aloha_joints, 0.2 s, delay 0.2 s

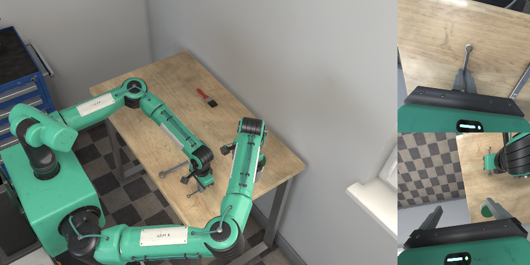R joints 109 40 -96 83 104 -98 44, 656 -252 257, 0 0 -100, 0 100 0, 110. L joints 95 1 -109 81 98 -72 78, 568 -101 12, -1 0 -100, 0 100 0, 7. Torso joints 548. Camera 28 -885 1424, 37 55 -74, 83 -55 1
[1.658, 0.021, -1.911, 1.412, 1.719, -1.254, 1.353, 0.06, 1.903, 0.693, -1.667, 1.454, 1.809, -1.715, 0.766, 1.00, 0.548]

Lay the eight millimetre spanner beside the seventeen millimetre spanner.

[1.655, 0.027, -1.907, 1.411, 1.722, -1.253, 1.346, 0.45, 1.903, 0.693, -1.667, 1.454, 1.809, -1.715, 0.766, 1.00, 0.548]
